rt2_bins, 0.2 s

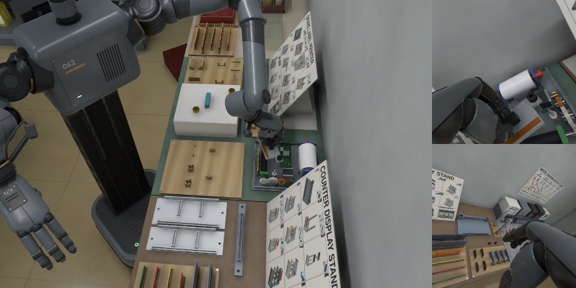R 539 -319 476, 0 0 -100, 100 0 0, 96, tips 17 -13 122, 29 106 123, 6 107 125, -18 107 121. L 490 366 137, -1 1 -100, -50 -87 0, 9, tips 17 -35 123, 25 -60 124, 6 -60 124, -13 -42 57. Base. Camera 1017 -272 1125, -50 39 -77, 65 76 -5

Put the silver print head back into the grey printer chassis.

0 128 128 128 128 128 128 0 128 128 128 128 128 128 128 128 128 128 128 128 135 128 118 129 128 87 255 128 128 128 128 128 128 128 128 128 128 128 128 128 128 128
